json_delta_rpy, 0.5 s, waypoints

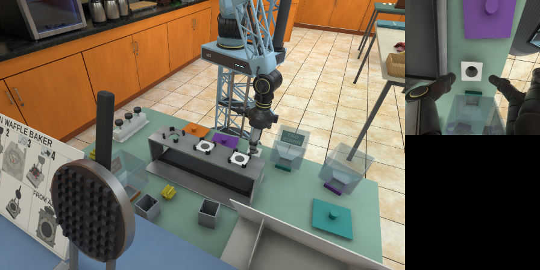R 386 421 88, 0 0 -100, -94 -35 0, 73, tips 0 -49 176, 30 124 157, 0 47 178, -30 123 158. Camera 1123 800 732, -58 -54 -61, -69 72 2

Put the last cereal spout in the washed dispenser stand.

{"arm": {"position": {"x": 2.2, "y": 3.0, "z": -38.9}, "rotation": {"roll": 0.0, "pitch": 0.0, "yaw": 0.5}, "grip": 0.40, "thumb": {"thumb_x": 0.0, "thumb_y": 6.1, "thumb_z": 0.0}, "index": {"index_x": 0.0, "index_y": -3.9, "index_z": 2.9}, "middle": {"middle_x": 0.0, "middle_y": -9.2, "middle_z": -1.0}, "ring": {"ring_x": 0.0, "ring_y": -1.0, "ring_z": 0.0}}}
